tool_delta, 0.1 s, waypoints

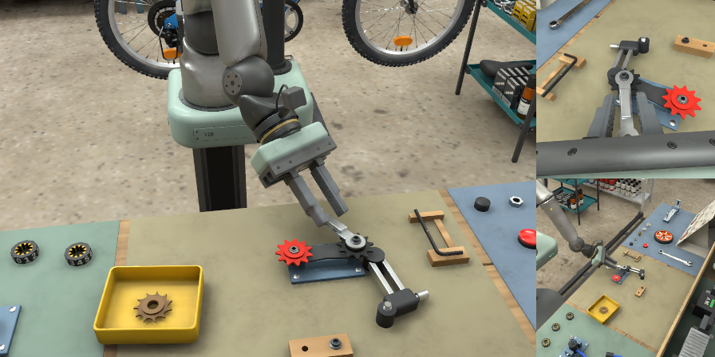R 80 494 555, 51 55 -67, -80 0 -60, 26. Base. Camera 1426, -1 62 79, 100 1 0

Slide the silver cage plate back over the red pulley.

R498500501501500499500
